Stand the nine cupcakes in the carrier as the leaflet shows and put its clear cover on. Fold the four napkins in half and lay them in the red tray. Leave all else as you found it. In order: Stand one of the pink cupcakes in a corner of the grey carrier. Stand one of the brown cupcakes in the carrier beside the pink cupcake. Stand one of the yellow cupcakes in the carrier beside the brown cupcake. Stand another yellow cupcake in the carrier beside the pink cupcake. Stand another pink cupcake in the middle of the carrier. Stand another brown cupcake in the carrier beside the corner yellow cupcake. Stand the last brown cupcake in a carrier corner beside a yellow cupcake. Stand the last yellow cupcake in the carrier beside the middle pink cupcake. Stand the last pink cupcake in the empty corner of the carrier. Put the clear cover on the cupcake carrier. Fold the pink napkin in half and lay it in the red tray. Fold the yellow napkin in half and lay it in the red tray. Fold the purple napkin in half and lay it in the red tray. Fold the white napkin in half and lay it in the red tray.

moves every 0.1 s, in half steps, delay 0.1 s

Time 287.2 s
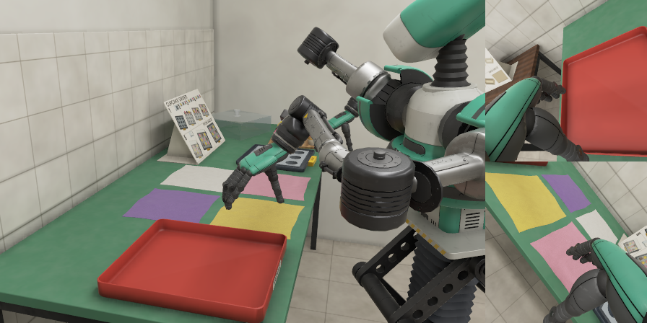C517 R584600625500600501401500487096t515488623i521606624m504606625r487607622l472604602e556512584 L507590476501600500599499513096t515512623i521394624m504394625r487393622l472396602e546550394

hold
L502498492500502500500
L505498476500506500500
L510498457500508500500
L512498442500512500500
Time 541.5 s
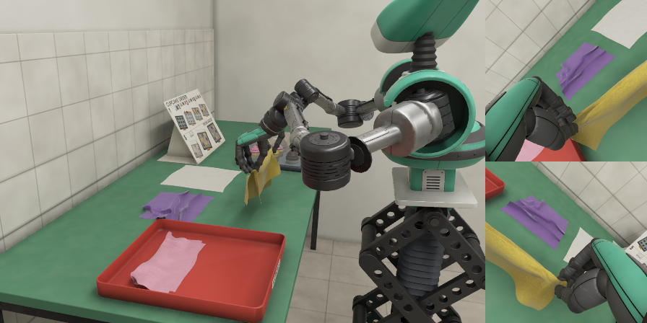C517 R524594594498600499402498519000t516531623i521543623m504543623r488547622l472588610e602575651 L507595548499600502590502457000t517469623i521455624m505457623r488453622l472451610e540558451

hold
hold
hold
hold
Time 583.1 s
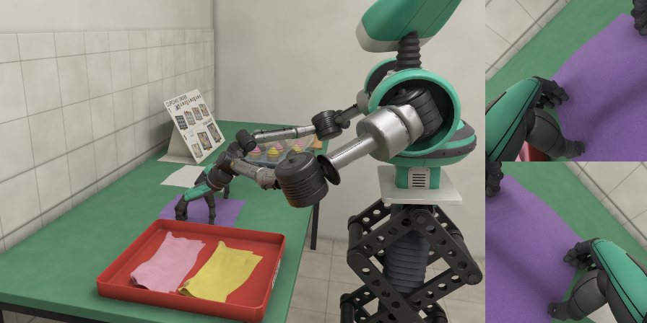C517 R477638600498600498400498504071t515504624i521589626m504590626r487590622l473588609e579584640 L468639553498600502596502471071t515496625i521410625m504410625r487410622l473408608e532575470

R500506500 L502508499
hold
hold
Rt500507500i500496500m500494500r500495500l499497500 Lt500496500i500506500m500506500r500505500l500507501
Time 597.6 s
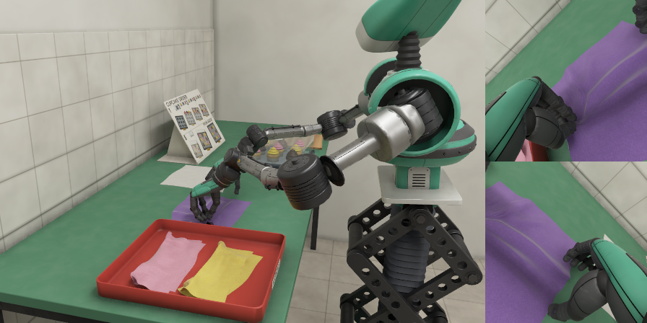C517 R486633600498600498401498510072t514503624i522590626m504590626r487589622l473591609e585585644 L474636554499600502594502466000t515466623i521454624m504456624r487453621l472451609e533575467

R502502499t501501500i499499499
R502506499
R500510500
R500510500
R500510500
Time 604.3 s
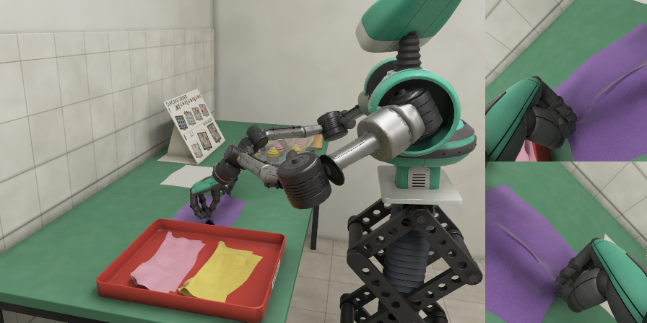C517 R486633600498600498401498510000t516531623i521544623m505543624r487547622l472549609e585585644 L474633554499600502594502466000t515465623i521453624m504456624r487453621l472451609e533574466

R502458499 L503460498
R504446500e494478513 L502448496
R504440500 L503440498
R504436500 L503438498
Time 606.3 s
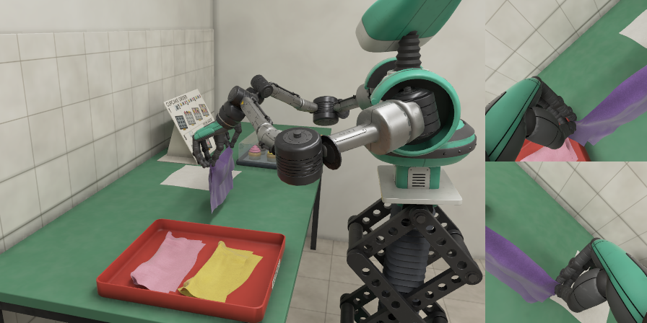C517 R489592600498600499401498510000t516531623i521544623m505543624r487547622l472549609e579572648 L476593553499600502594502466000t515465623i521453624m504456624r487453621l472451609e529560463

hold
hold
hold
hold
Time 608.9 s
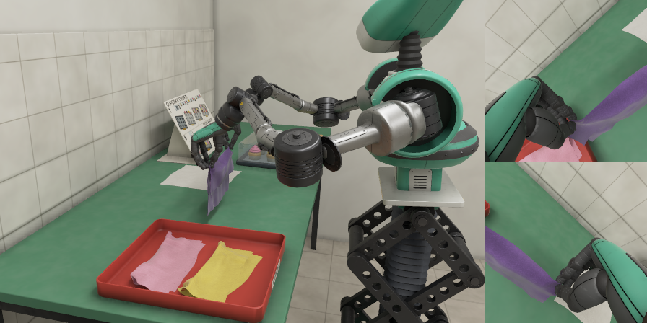C517 R488592594498600498401498510000t516531623i521544623m505543624r487547622l472549609e578572642 L475593547499600502594502466000t515465623i521453624m504456624r487453621l472451609e527560457

B496550499
B496555498
B495559498
B495562498
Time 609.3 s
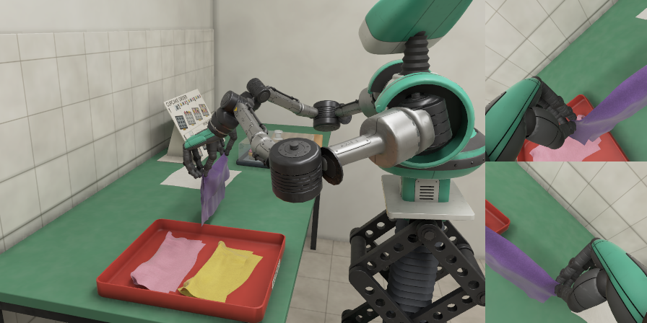C517 R484592572498600498401498510000t516531623i521544623m505543624r487547622l472549609e574572617 L471593525499600502594502466000t515465623i521453624m504456624r487453621l472451609e523560432

B495563499
B496563498
B496561498
B496557498
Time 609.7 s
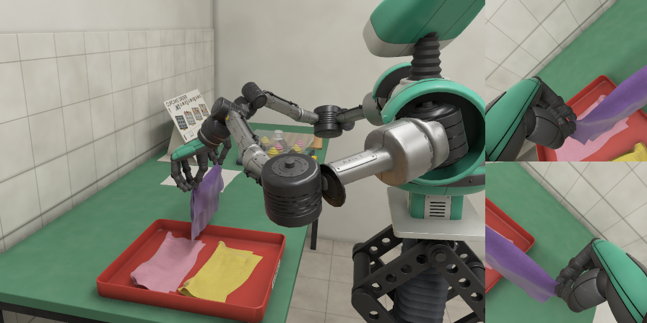C517 R480592547498600499401498511000t516531623i521544623m505543624r487547622l472549609e570572592 L467593500499600502594502465000t515465623i521453624m504456624r487453621l472451609e518560408

B496552499
B496547499
B497541499
B497533499
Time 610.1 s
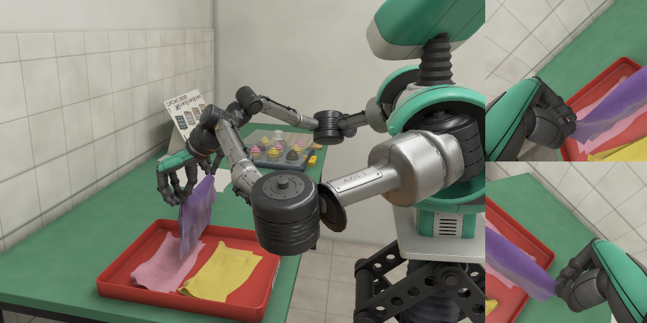C517 R476592527498600499401498511000t516531623i521544623m505543624r487547622l472549609e567572573 L463593481499600503594502465000t515465623i521453624m504456624r487453621l472451609e514560389

B498524499
B499515500
hold
hold
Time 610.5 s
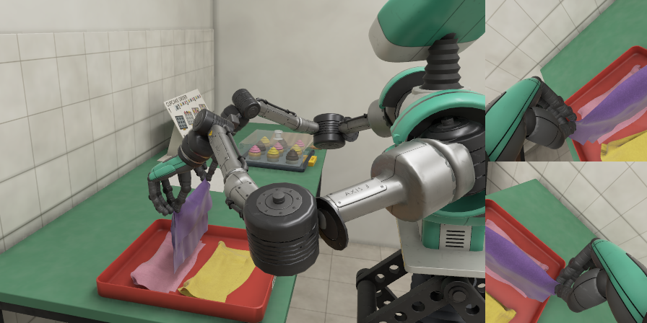C517 R475592519498600499401498512000t516531623i521544623m505543624r487547622l472549609e565572567 L461593472499600503594502465000t515465623i521453624m504456624r487453621l472451609e513560382

hold
hold
hold
hold
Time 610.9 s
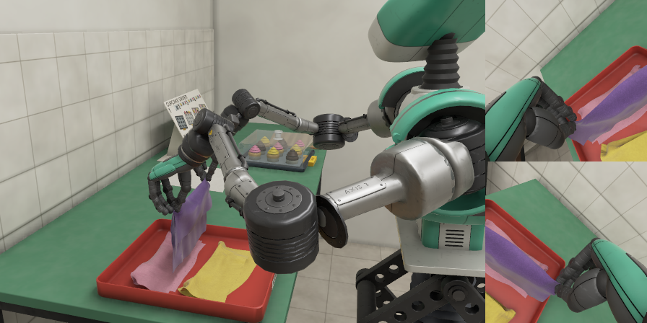C517 R475592520498600498401498511000t516531623i521544623m505543624r487547622l472549609e565572566 L461593473499600502594502465000t515465623i521453624m504456624r487453621l472451609e513560382

hold
hold
hold
hold
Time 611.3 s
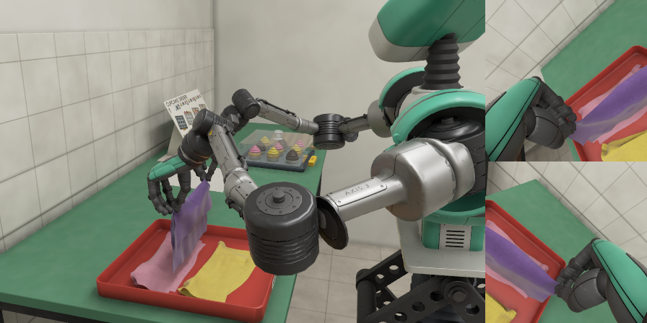C517 R475592519498600499401498511000t516531623i521544623m505543624r487547622l472549609e565572566 L461593472499600502594502465000t515465623i521453624m504456624r487453621l472451609e513560382

hold
R499500498 L499502498
R498510497 L500510496
R496520493 L497520490
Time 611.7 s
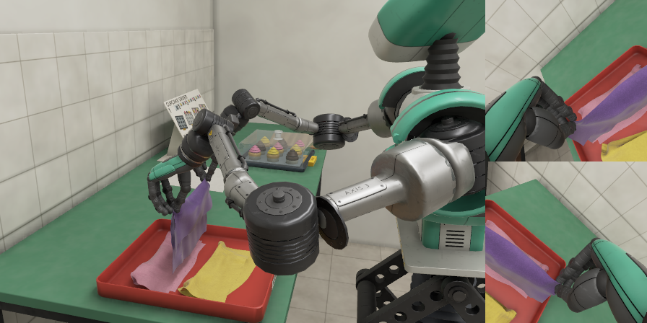C517 R475592519498600499401498511000t516531623i521544623m505543624r487547622l472549609e565572566 L461593472499600502594502465000t515465623i521453624m504456624r487453621l472451609e513560382

R496530489499502498500 L495528487499502498500
R494532485 L494532485
R494534485 L494534485
R492534486502500499500 L492534486
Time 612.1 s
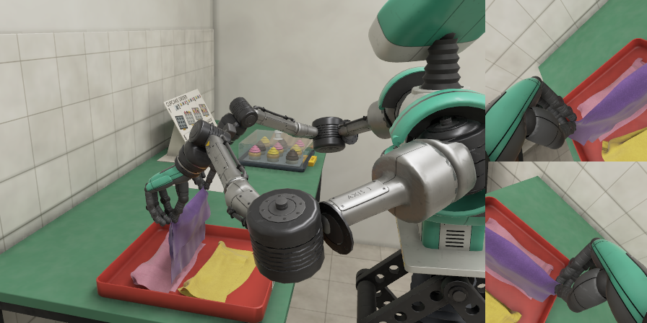C517 R474598517499600498401499512000t516531623i521544623m505543624r487547622l472549609e565574565 L460599470500600502593501464000t515465623i521453624m504456624r487453621l472451609e514562380

R490530492501502497500 L489530490499500498500
R490528494 L490528494500500496500
R488526500498500497500 L488524500500502496500
R488524503500500496500 L488522503
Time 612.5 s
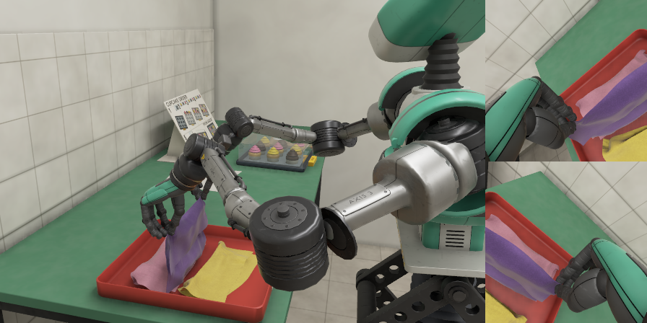C517 R472604515500600498401500513000t516531623i521544623m505543624r487547622l472549609e564576562 L458605468502600502593499464000t515465623i521453624m504456624r487453621l472451609e515564379

R489522504500500496500 L488522503498500497500
R488522503498500497500 L488522503
R488522503498500497500 L489522502500500496500
R490522503 L489524502500500496500
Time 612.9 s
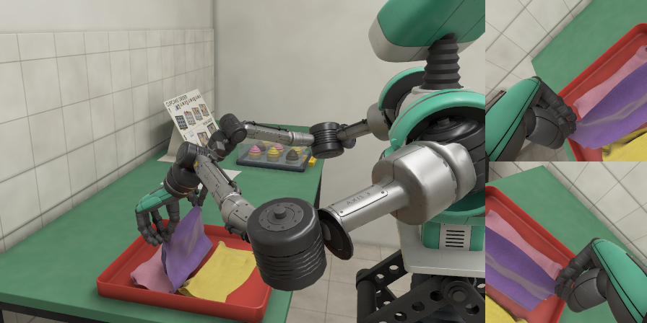C517 R469609516504600497401504513000t516531623i521544623m505543624r487547622l472549609e563577561 L456610468504600501593497463000t515465623i521453624m504456624r487453621l472451609e514565381

R492522502501500497500 L492522502
R494524501 L495522503499500498500
R496522500499500498500 L495522503499500498500
R497520502499500498500 L496520500
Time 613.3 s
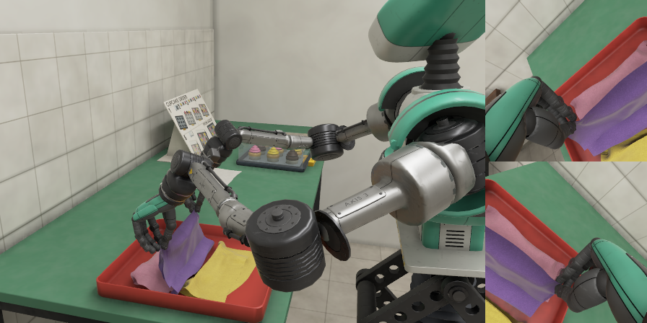C517 R468614516505600497401506513000t516531623i521544623m505543624r487547622l472549609e562578559 L454615469506600500593494463000t515465623i521453624m504456624r487453621l472451609e514567383

R498512501 L498512501
L500504500
hold
hold
hold
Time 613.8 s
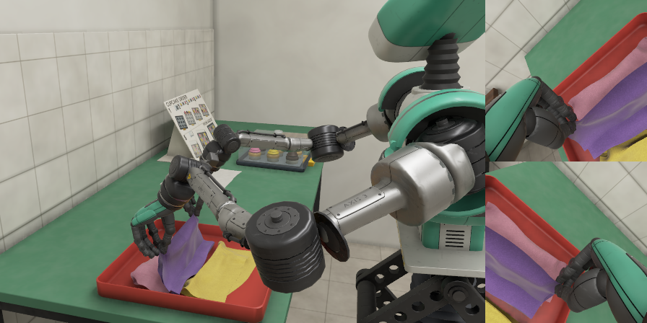C517 R467616516506600497401506513000t516531623i521544623m505543624r487547622l472549609e562579558 L454617469507600500593494463000t515465623i521453624m504456624r487453621l472451609e514568384

hold
hold
L501498502
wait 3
R501508502 L500508500
R501516502 L501518502
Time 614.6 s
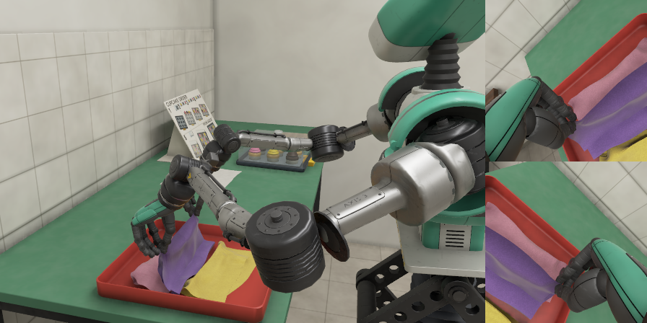C517 R467616516506600497401506513000t516531623i521544623m505543624r487547622l472549609e562579558 L454617469507600500593494464000t515465623i521453624m504456624r487453621l472451609e514568384

R499524503 L501524502499500498500e499502503
R497524502 L498522504
R492524502498500497500 L490522503501500497500
R488522503 L488524503500500496500
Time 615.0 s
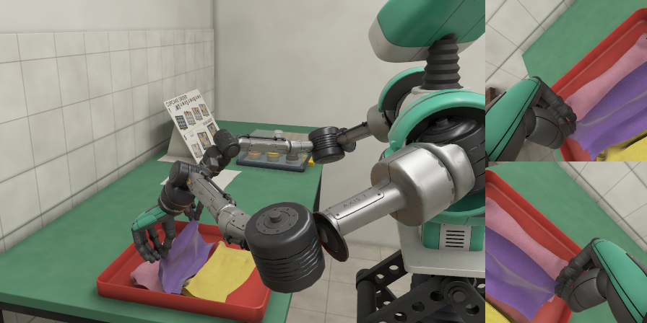C517 R467620517506600497401506513000t516531623i521544623m505543624r487547622l472549609e562580558 L454621470507600500593493464000t515465623i521453624m504456624r487453621l472451609e514568385

R484520505500500496500 L485520502500500496500
R484520505500500496500 L484520505500500496500
R482518506499500494500 L482520506500500496500
R481518504499500494500 L481518507499500494500
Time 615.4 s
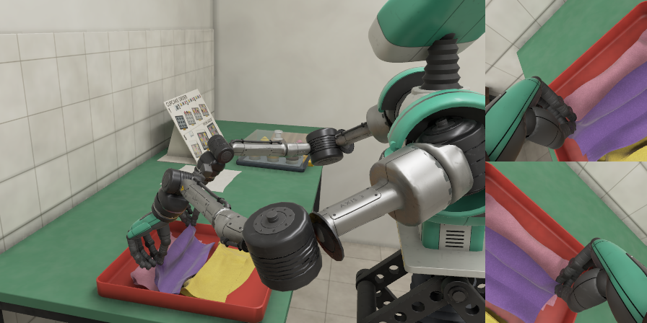C517 R464625518510599496401510513000t516531623i521544623m505543624r487547622l472549609e560581555 L451626470511599500593490464000t515465623i521453624m504456624r487453621l472451609e514570389

R480516505499500494500 L480516505497500495500
R480516505499500494500 L478514506498500492500
R478514506499500494500 L478516506498500492500
R477514504498500492500 L478514506498500492500
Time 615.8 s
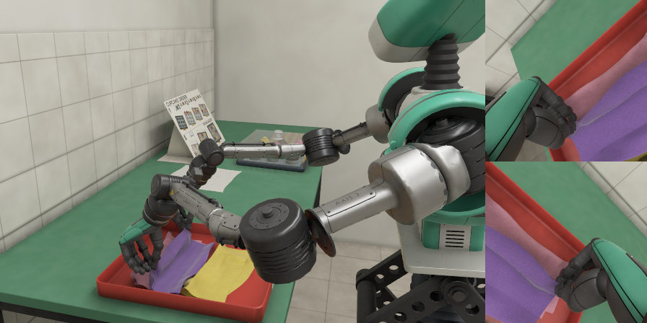C517 R460628519514599495402515512000t516531623i521544623m505543624r487547622l472549609e557580552 L447629471515599498592485464000t515465623i521453625m504456624r487453621l472451609e513570394

R478514506498500492500 L478516506499500494500
R480512505499500494500 L480512505499500494500
R488508503 L488508503
hold
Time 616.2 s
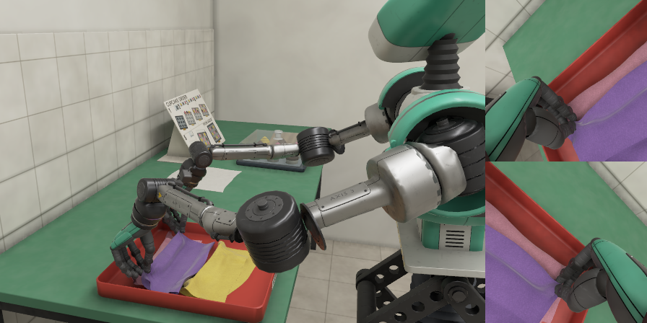C517 R456631519520598494403520512000t516532623i521544624m505543624r487547622l472549609e552578546 L443632472520598497591480464000t515465623i521453625m504456624r487453621l472451609e511570401

hold
hold
hold
R498500501499500503500 L498500501502500503500
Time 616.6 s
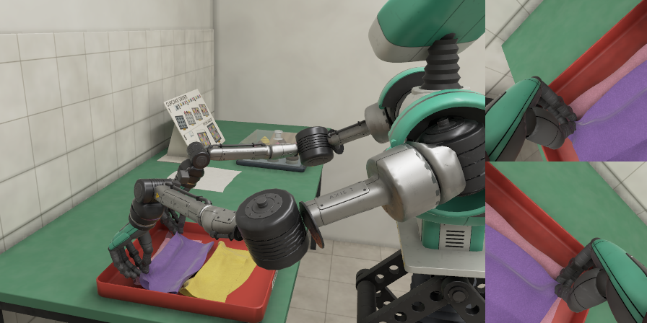C517 R456631520520598494403520512000t516532623i521544624m505543624r487547622l472549609e551578546 L442632472521598497591480464000t515465623i521453625m504456624r487453621l472451609e511570402

R497502502501500506500 L497500502501500506500
R497502502502500508500 L497500502502500508500
R496500500502500508500e505500509 L496500500502500508500
R496500500502500508500e505500509 L496502500502500508500
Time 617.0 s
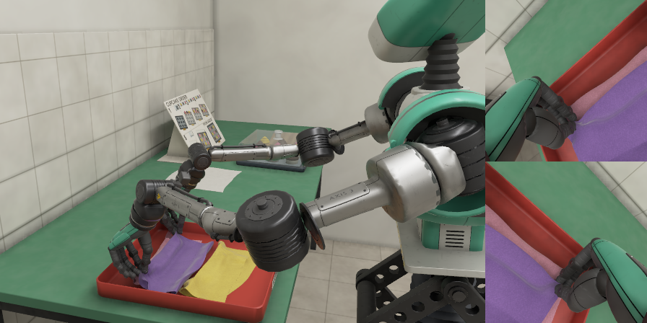C517 R455632520516599495402517512000t516532623i521544624m505543624r487547622l472549609e552578546 L442632473517598498592483464000t515465623i521453625m504456624r487453621l472451609e512570401

R496500500501500509500e507502508 L497502502502500508500
R497502502501500509500 L497502502501500509500
R495502503502502508500 L496502500502500511500
R496502500502500508500 L496502500503500510500
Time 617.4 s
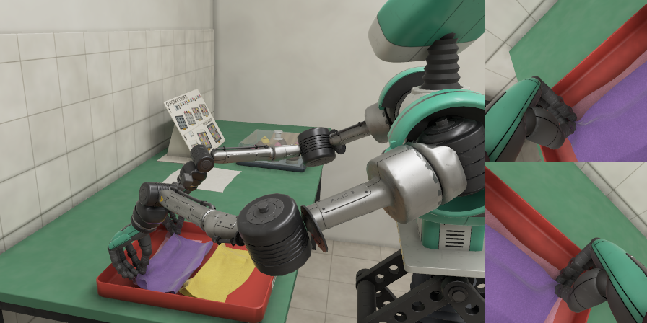C517 R453632520510599496401510512000t516531623i521544624m505543624r487547622l472549609e554579548 L440633473511599499592490463000t515465623i521453625m504456624r487453621l472451609e512571399

R496502500503500510500 L496502500502500508500
R496502500503500510500 L494500501502500508500
R497502502502500508500 L495500503502500508500
R496500500501500509500 L494500501502500508500
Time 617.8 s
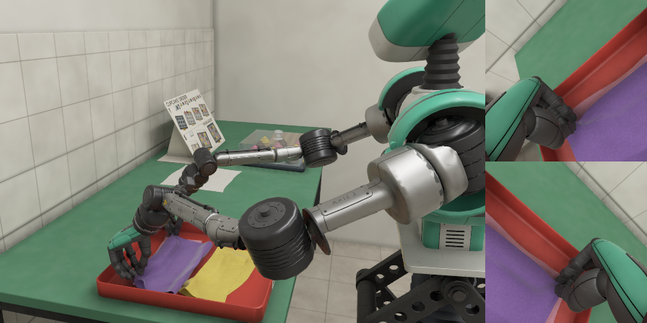C517 R452633520505600498401505513000t516531623i521544624m505543624r487547622l472549609e555580549 L439633473506600500593495463000t515465623i521453625m504456624r487453621l472451609e513572398

R497502502502500508500 L496502500502500508500
hold
R500500500501500502500
R500498500
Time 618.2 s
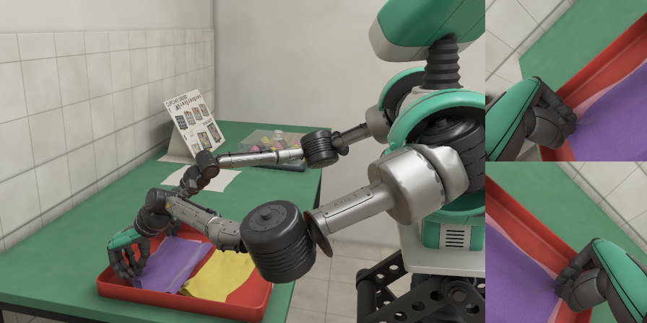C517 R451633521500600499401500513000t516531623i521544623m505543624r487547622l472549609e556581549 L438634474501600502593500463000t515465623i521453624m504456624r487453621l472451609e513573397

hold
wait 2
R500488500 L500486500
R502476499499500498500 L503476501499500498500
R502466499498500497500 L502466499
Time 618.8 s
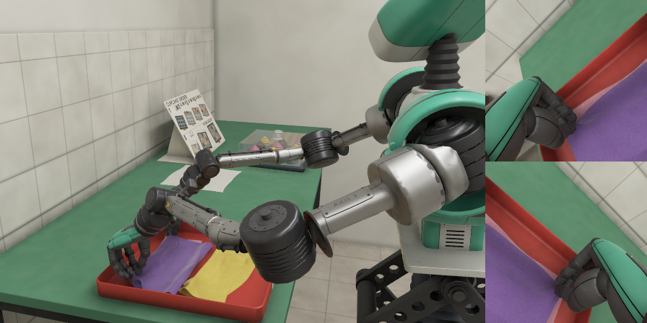C517 R451631521500600498401500513000t516531623i521544623m505543624r487547622l472549609e556580550 L438632474501600502593500463000t515465623i521453624m504456624r487453621l472451609e513572397

R502466499 L502466499498500497500e493480495
R500466500500500496500 L500464500500500496500
R500466500 L502466499
R502466499500500496500 L502466499500500496500
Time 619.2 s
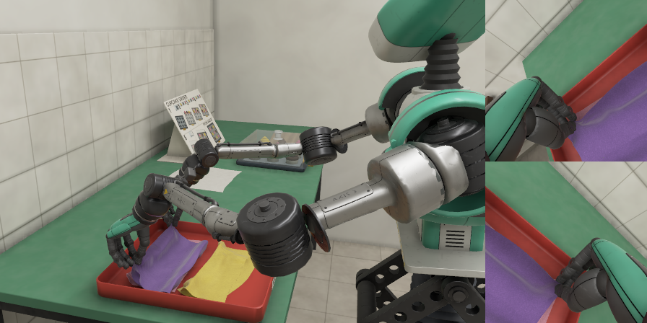C517 R452625521502600498401503513000t516531623i521544623m505543624r487547622l472549609e555579550 L438626474503600501593497463000t515465623i521453624m504456624r487453621l472451609e512569396

R503468498 L502468499
R502468499498500497500 L503468501498500497500
R500468500498500497500 L503470501498500497500
R502470499 L501470502
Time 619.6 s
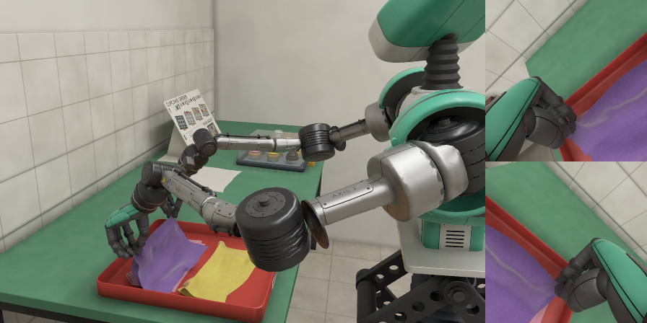C517 R452618521505600497401505513000t516531623i521544623m505543624r487547622l472549609e553576551 L439619473506600500593495463000t515465623i521453624m504456624r487453621l472451609e511566396

R502474499501500497500 L502474499500500496500
R503484501 L502482499
R500492500499500498500
hold
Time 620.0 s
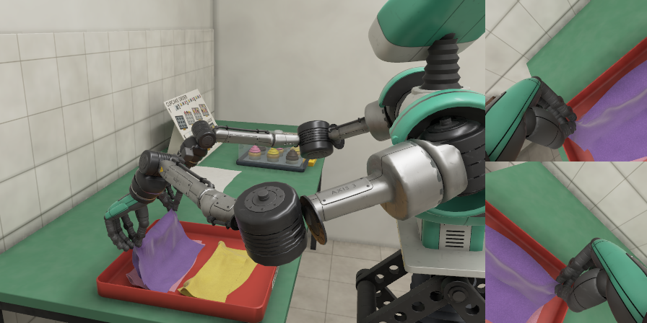C517 R452614520506600497401506513000t516531623i521544623m505543624r487547622l472549609e553574551 L439615473508600500593493463000t515465623i521453625m504456624r487453621l472451609e510565396

hold
hold
hold
R511498496 L510496497
R522496494 L519494493
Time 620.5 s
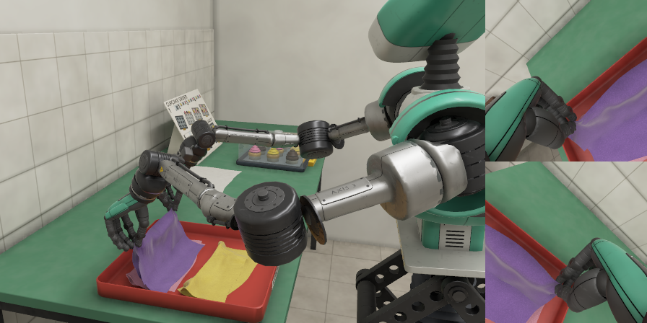C517 R452614520507600497401507513000t516531623i521544624m505543624r487547622l472549609e552574551 L439615473508600500593493463000t515465623i521453625m504456624r487453621l472451609e510565396

R528494493e517502520 L527494491
R526492494 L530494492
R526494494 L528496493
R526500494 L526500494
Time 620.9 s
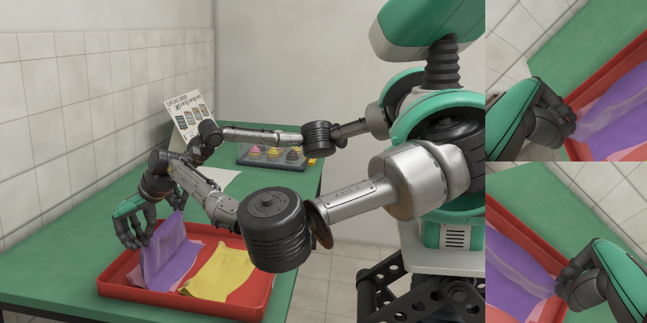C517 R458613519506600497401507513000t516531623i521544623m505543624r487547622l472549609e556575555 L445614472508600500593493463000t515465623i521453625m504456624r487453621l472451609e511565391

R525502495 L525502495500500500500
R524502493 L524504493
R522502494 L524502493
R522502494 L522502494
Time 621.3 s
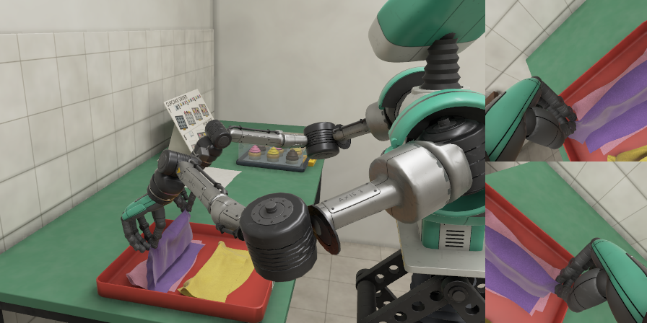C517 R462614518506600497401507513000t516531623i521544624m505543624r487547622l472549609e558576557 L449615471508600500593493464000t515465623i521453625m504456624r487453621l472451609e512566388

R515502498 L514500496
Le500494496
L500500500
hold
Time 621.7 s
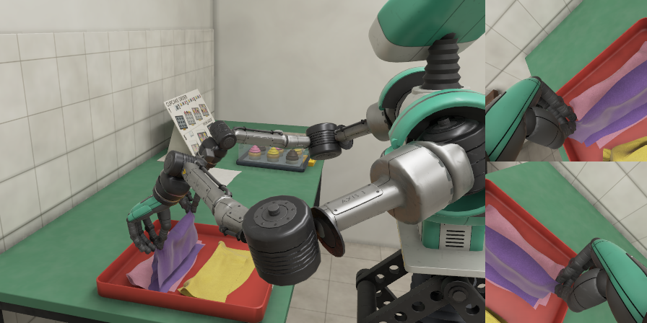C517 R465614517507600497401507513000t516531623i521544623m505543624r487547622l472549609e560577558 L452615470508600500593493463000t515465623i521453625m504456624r487453621l472451609e513566386

hold
hold
hold
hold
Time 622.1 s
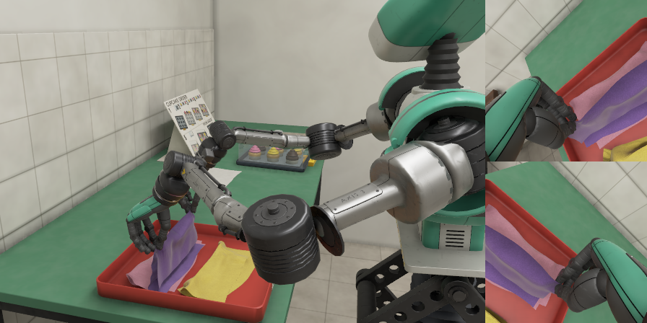C517 R465614517507600497401507513000t516531623i521544624m505543624r487547622l472549609e560577558 L451615470508600500593493463000t515465623i521453625m504456624r487453621l472451609e513566386

hold
hold
hold
hold
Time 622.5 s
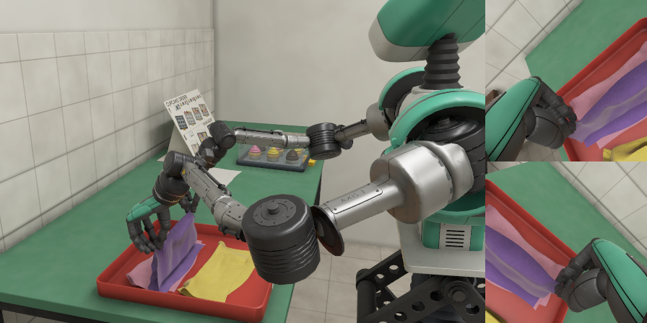C517 R465614517507600497401507513000t516531623i521544623m505543624r487547622l472549609e560577558 L451615470508600500593493463000t515465623i521453625m504456624r487453621l472451609e513566386

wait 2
R506500499499500498500 L506500499499500498500
R510502497500500496500 L510500497498500497500
R512502497499500494500 L512502497497500495500
R511502496499500494500 L510504497499500494500
R506508499499500494500 L506508499499500494500
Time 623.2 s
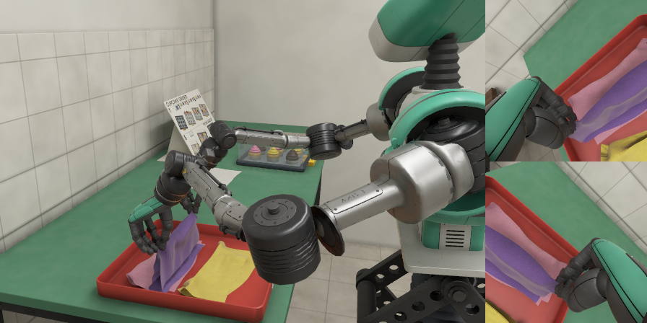C517 R467615517510599496401510513000t516531623i521544624m505543624r487547622l472549609e560577558 L453615470510599499593490464000t515465623i521453625m504456624r487453621l472451609e513566386

R502514499 L500514500
R496520500 L497518502498500497500
R492522502499500498500 L492522502
R489522504 L490522503501500497500
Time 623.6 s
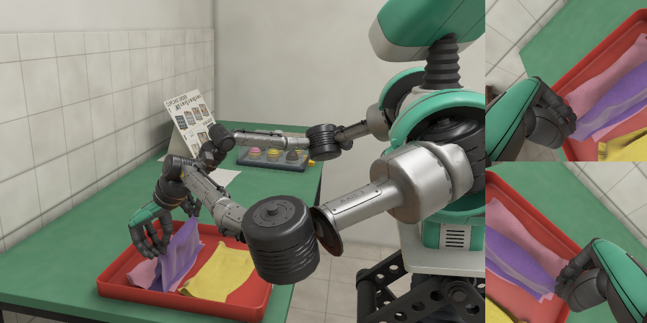C517 R466618517512599495402513513000t516531623i521544624m505543624r487547622l472549609e560578557 L453619470514599498592487464000t515465623i521453625m504456624r487453621l472451609e513567387

R487520505499500498500 L488522503
R486520504499500498500 L486518504501500497500
R484518505500500496500 L484518505499500498500
R484518505 L482518506499500498500
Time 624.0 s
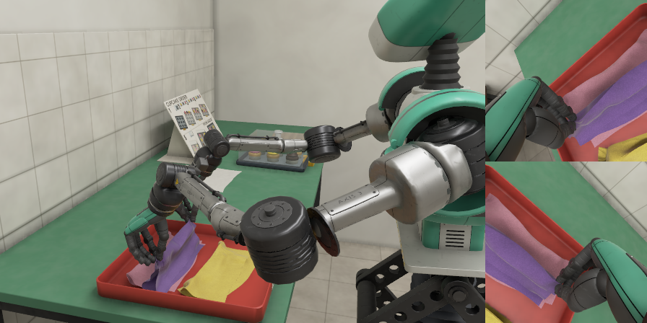C517 R464622517514599495402514513000t516531623i521544624m505543624r487547622l472549609e559579555 L451623470515599499592485464000t515465623i521453625m504456624r487453621l472451609e513568389

R481518504499500498500 L481518504499500498500
R481518504499500498500 L482518506499500498500
R482516506 L481518504498500497500
R481516504500500496500 L482518506500500496500
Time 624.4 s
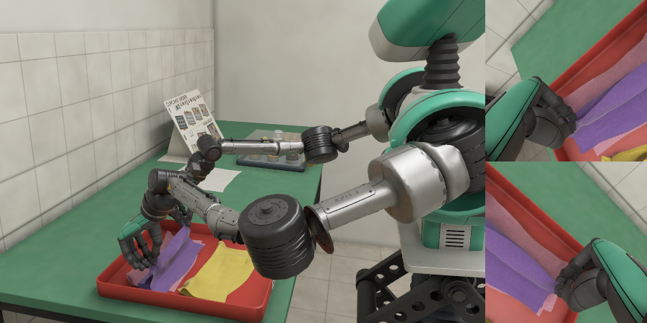C517 R460626518516599494402517513000t516532623i521544624m505543624r487547622l472549609e556578552 L447626471517599498592484464000t515465623i521453625m504456624r487453621l472451609e512569393

R481516507499500494500 L480516505499500494500
R480516505499500494500 L478514506499500494500
R478514506499500494500 L478514506499500494500
R480514505499500494500 L480514505499500494500
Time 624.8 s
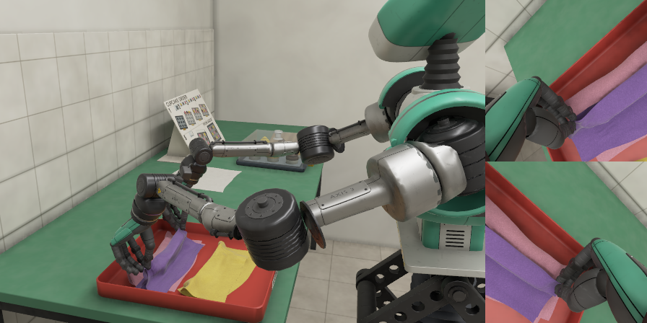C517 R457629519520598494403521512000t516532623i521544624m505543624r487547622l472549609e552577548 L443630472521598497591479464000t515465623i521453625m504455624r487453621l472451609e511569400

R481512504 L482514506
R488508503499500498500 L489508504499500498500
hold
hold
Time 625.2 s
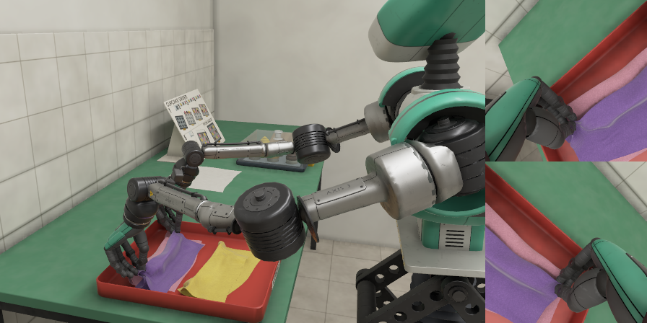C517 R453631520523597493404524512000t516532623i521544624m505543624r487547622l472549609e549575543 L440632473524597496590476464000t515465623i521453625m504455624r487453621l472451609e511569406

hold
hold
R500500500502500503500 L500498500502500503500
R500498500502500508500 L500498500502500508500
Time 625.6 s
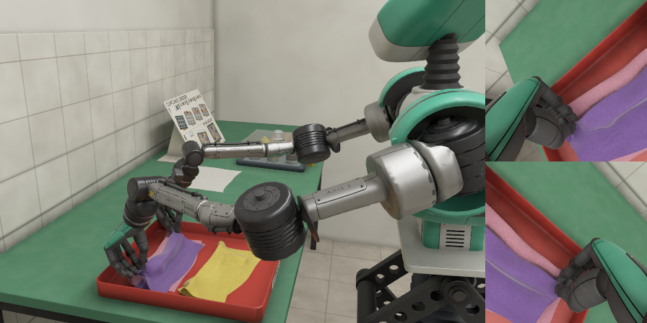C517 R453631520523597493404523512000t516532623i521544624m505543624r487547622l472549609e549575543 L440632473523597496590477464000t515465623i521453625m504455624r487453621l472451609e511569406

R500498500503500512500 L499498498503500512500
R499498503505500516500 L498498501505500516500
R499498503506500518500 L497498499506498518500
R498498501504500519500 L498498501506500518500e503502473
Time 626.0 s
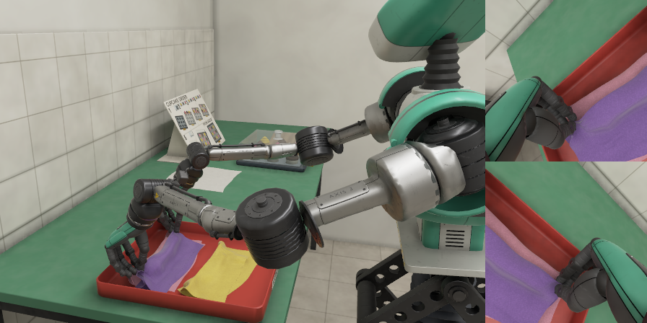C517 R453631520514599495402514512000t516532623i521544624m505543624r487547622l472549609e551577545 L439632473515599498592486464000t515465623i521453625m504456624r487453621l472451609e511570402

R497498499504500519500e518508522 L497498499504500519500
R498498501504500519500 L498498501504500519500
R498498501504500519500 L497498499504500519500
R498498501503500517500 L498498501506500518500
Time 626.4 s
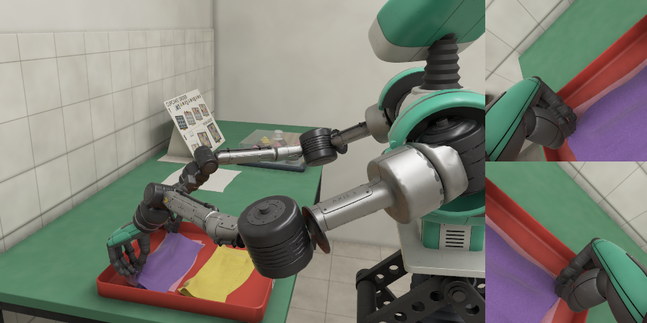C517 R452631521499600499401499513000t516532623i521544624m505543624r487547622l472549609e556580550 L438631474500600502593500463000t515465623i521453625m504456624r487453621l472451609e513571396

R497498499506500518500 L497498499506500518500
R498498501506500518500 L498498501506500518500
R497500499504500519500 L497498499504500519500
R498500501504500519500 L498500501504498519500
